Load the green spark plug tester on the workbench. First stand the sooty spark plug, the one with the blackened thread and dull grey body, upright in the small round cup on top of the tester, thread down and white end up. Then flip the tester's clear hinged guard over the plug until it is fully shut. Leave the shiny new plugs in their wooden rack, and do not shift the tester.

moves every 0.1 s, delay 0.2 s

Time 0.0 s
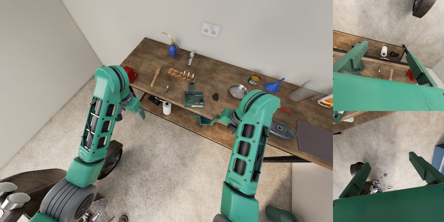C565 R573637287500600500590500456104e545595199 L460628304500600500410500544104e430600222

hold
B500500497
B500501488
B499502475
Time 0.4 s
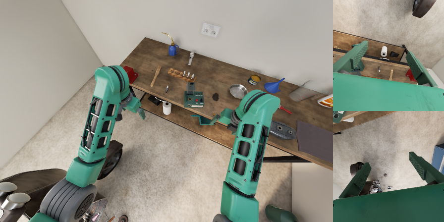C565 R573637287500600500590500456104e545595199 L460628304500600500410500544104e430600222

B499503463
B499503452
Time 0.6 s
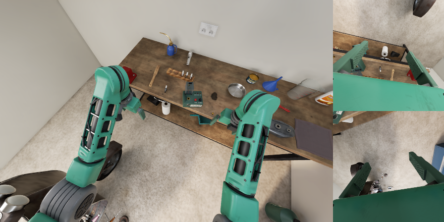C565 R573637287500600500590500456104e545595199 L460628304500600500410500544104e430600222

B499504443
B499504436
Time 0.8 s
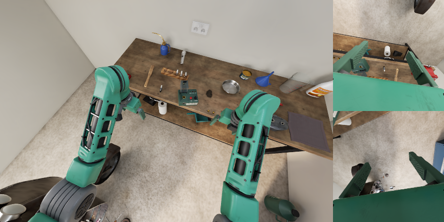C565 R573637287500600500590500456104e545595199 L460628304500600500410500544104e430600222

B499505429
B498505426
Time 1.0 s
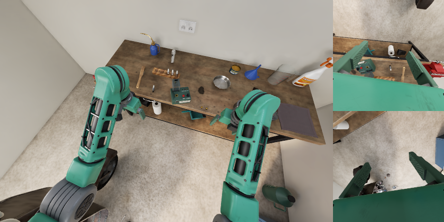C565 R573637287500600500590500456104e545595199 L460628304500600500410500544104e430600222

B498505424
B498505424
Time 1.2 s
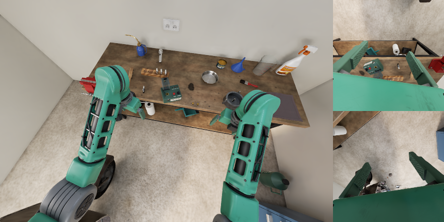C565 R573636287500600500590500456104e545595199 L460628304500600500410500544104e430600222

B499505427
B499505432
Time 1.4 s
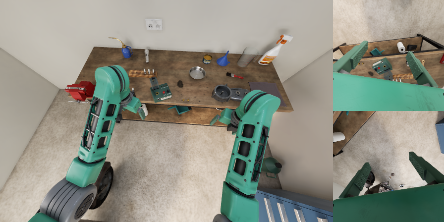C565 R573637287500600500590500456104e545595199 L460628304500600500410500544104e430600222

B499505438
B499504446
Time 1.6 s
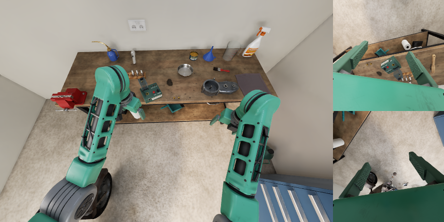C565 R573637287500600500590500456104e545595199 L460628304500600500410500544104e430600222

B499502455
B500500467
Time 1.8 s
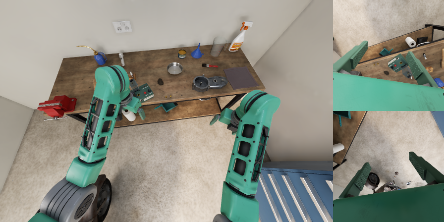C565 R573637287500600500590500456104e545595199 L460628304500600500410500544104e430600222

B501500479
hold
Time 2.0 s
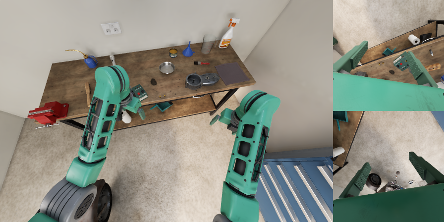C565 R573637287500600500590500456104e545595199 L460628304500600500410500544104e430600222

hold
hold
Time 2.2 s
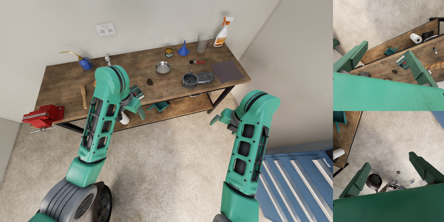C565 R573637287500600500590500456104e545595199 L460628304500600500410500544104e430600222

hold
hold
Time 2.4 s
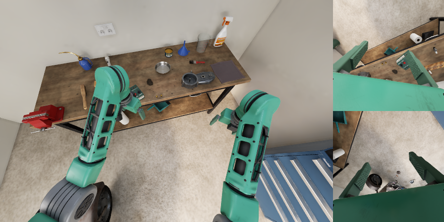C565 R573637287500600500590500456104e545595199 L460628304500600500410500544104e430600222

R500501500 L500501500
R500504500e500504500 L500504500e500504500
R500510500e500510500 L500509500e500509500
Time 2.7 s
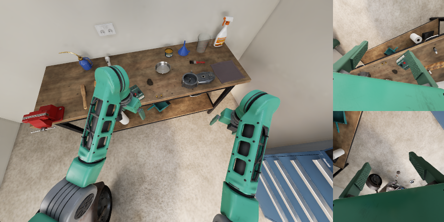C565 R573637287500600500590500456104e545595199 L460628304500600500410500544104e430600222

R500515500e500516500 L500515500e500515500
R500520500e500520500 L500520500e500520500
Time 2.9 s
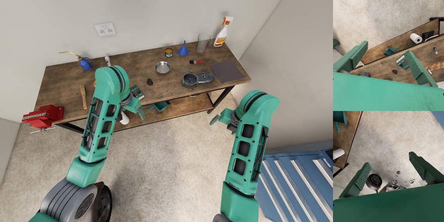C565 R573637287500600500590500456104e545595199 L460628304500600500410500544104e430601222

R500524500e500522500 L500524500e500524500
R500528500e500525499 L500527500e500527500
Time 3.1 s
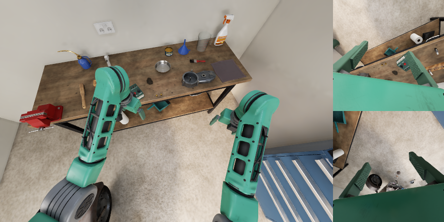C565 R573637287500600500590500456104e545595199 L460628304500600500410500544104e430601222

R500527500e500526499 L500527500e500527500
R500525500e500525500 L500526500e500525500
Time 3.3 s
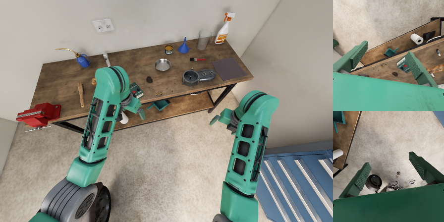C565 R573638287500600500590500456104e545595199 L460629304500600500410500544104e430601222

R500522500e500523500 L500523500e500522500
R500523500e500523500 L500523500e500522500
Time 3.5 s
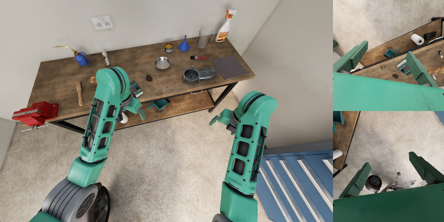C565 R573638287500600500590500456104e545595199 L460629304500600500410500544104e430602222

R500522500e500522500 L500522500e500522500
R500521500e500521500 L500521500e500522500
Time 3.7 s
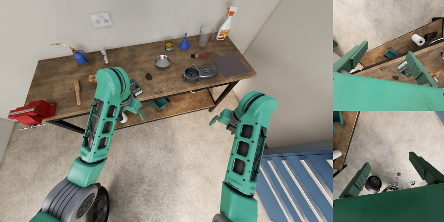C565 R573638287500600500590500456104e545595199 L460629304500600500410500544104e430602222

R500521500e500521500 L500521500e500522500
R500522500e500522500 L500522500e500522500
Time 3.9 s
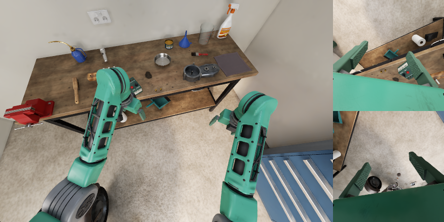C565 R573638287500600500590500456104e545595199 L460629304500600500410500544104e430602222

R500523500e500523500 L500522500e500522500
R500522500e500523500 L500522500e500522500
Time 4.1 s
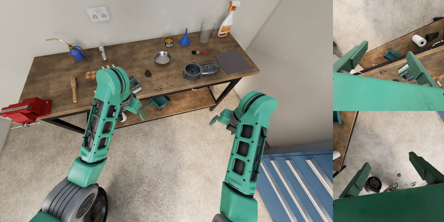C565 R573638287500600500590500456104e545595199 L460629304500600500410500544104e430602222

R500522500e500522500 L500522500e500522500
R500521500e500521500 L500521500e500521500
